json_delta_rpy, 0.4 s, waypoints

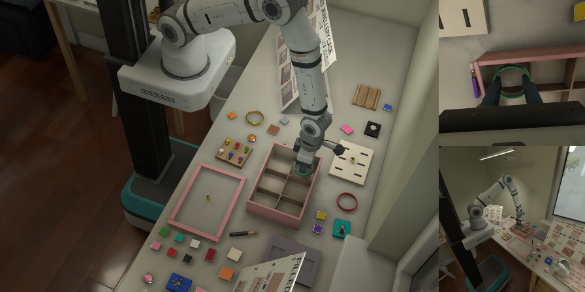R 529 -121 56, -1 0 -100, 0 -100 0, 36. Base. Camera 608 -993 1279, -24 55 -80, 92 39 0

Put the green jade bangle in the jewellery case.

{"arm": {"position": {"x": 1.8, "y": 2.0, "z": -2.9}, "rotation": {"roll": -0.1, "pitch": 0.0, "yaw": 0.0}, "grip": 0.35}, "base": {"forward": 0.1, "left": 0.0, "turn_left": 0.0}}
